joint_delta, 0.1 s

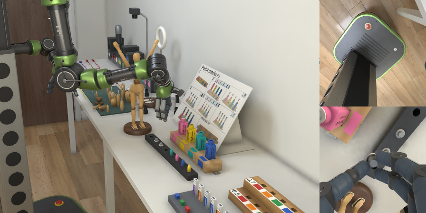R joints 44 -2 107 37 -90 114, 404 -446 123, -1 0 -100, -89 -45 1, 4, tips 0 -12 146, 12 12 147, -12 8 146. L joints -2 -43 132 34 -67 119, 235 160 102, 0 0 -100, 57 -82 0, 126, tips 0 75 145, 12 -74 147, -12 -74 147. Torso joints 687. Base. Camera -507 -1597 697, 57 74 -34, 79 -61 1

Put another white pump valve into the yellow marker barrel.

R523596448502447510497t500502499i500498499m500501499 B500500500
